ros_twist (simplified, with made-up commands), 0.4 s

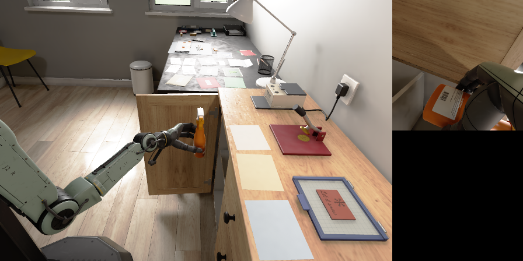R 505 470 631, 92 7 -38, -7 100 0, 74, tips 20 10 149, 27 103 150, 6 103 150, -16 101 145. Camera 476 -319 1251, 2 82 -57, 100 0 3

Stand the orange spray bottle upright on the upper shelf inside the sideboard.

twist: {linear: {x: -0.001, y: 0.000, z: -0.090}, angular: {x: 0.00, y: 0.00, z: 0.00}}
gripper: {position: 0.059}
thumb: {thumb_x: 0.000, thumb_y: 0.000, thumb_z: 0.000}
index: {index_x: 0.000, index_y: 0.000, index_z: 0.000}
middle: {middle_x: 0.000, middle_y: 0.000, middle_z: 0.000}
ring: {ring_x: 0.000, ring_y: 0.000, ring_z: 0.000}
